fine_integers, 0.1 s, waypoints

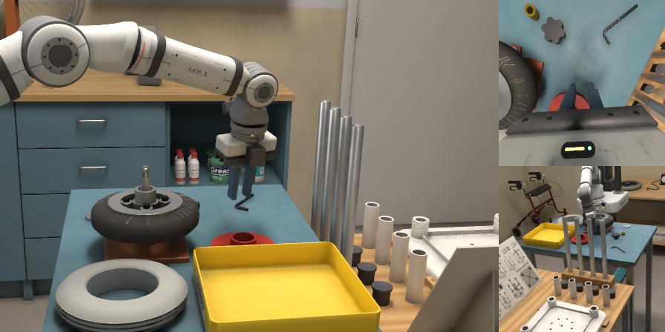R 732 294 86, -6 17 -98, 93 38 1, 22. Base. Camera 511 -932 534, 18 94 -30, 98 -18 4
73193,29392,8636,-16697,-24808,-1619,2221,0,0,0

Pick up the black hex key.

74831,34518,8740,-20674,-19979,-3904,2221,31,0,0
